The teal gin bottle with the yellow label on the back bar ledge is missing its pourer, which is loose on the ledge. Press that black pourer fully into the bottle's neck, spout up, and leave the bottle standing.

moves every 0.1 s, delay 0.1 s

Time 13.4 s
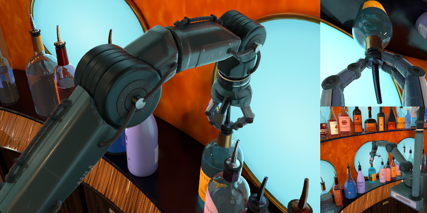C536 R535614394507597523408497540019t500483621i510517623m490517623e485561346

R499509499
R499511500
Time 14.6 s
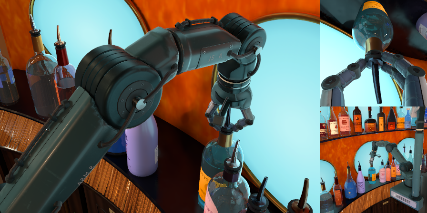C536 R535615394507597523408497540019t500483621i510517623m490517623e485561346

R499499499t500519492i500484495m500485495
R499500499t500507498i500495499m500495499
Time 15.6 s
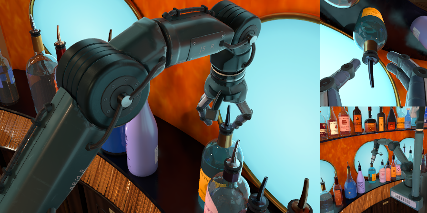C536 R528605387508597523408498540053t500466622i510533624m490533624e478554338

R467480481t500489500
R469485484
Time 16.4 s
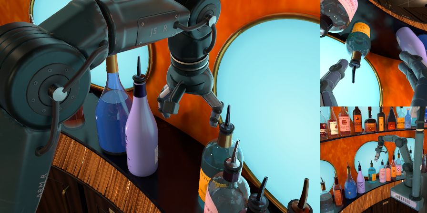C536 R513597380507597523408498540074t500455622i510544623m490544623e466546328

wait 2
R498499499
R498499499
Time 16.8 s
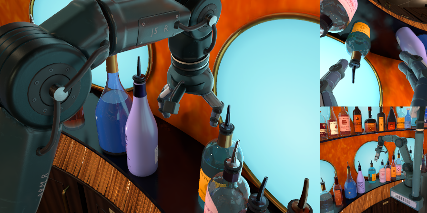C536 R513597379507597523408497540074t500455622i510544623m490544623e466546328

hold
hold
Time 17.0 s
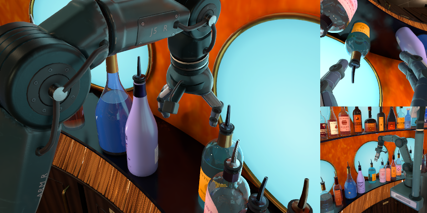C536 R513597380507597523408497540074t500455622i510544623m490544623e466546328

hold
hold
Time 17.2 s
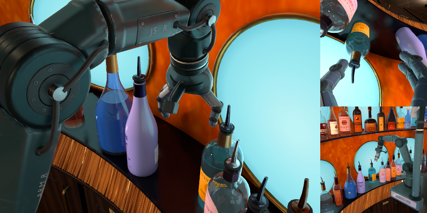C536 R513597380507597523408497539074t500455622i510544623m490544623e466546328

hold
hold
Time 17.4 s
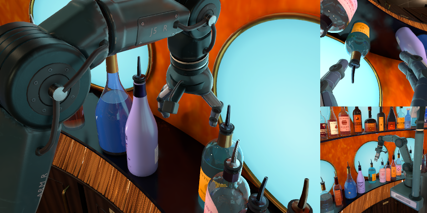C536 R513597380507597523408497540074t500455622i510544623m490544623e466546328

hold
hold
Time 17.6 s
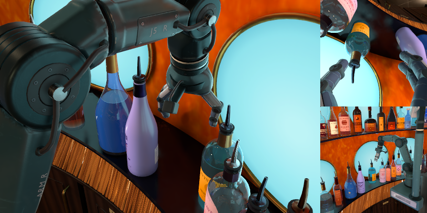C536 R513597380507597523408497540074t500455622i510544623m490544623e466546328

done
